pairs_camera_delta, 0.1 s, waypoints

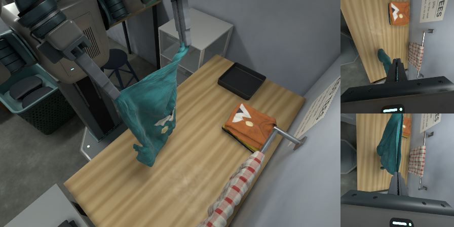R -136 -49 436, 44 62 64, 61 31 -73, 2. L 46 -215 549, 20 86 48, 73 20 -65, 4. Base. Camera 1608, 0 -57 -82

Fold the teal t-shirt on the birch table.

R: position x=-17 y=-5 z=+13 rotation rx=+1.5 ry=-1.6 rz=+0.5 grip=-2 | L: position x=-14 y=-8 z=+15 rotation rx=+1.5 ry=-1.0 rz=+1.3 grip=+2 | base forward=+0 left=+0 turn_left=+0.0
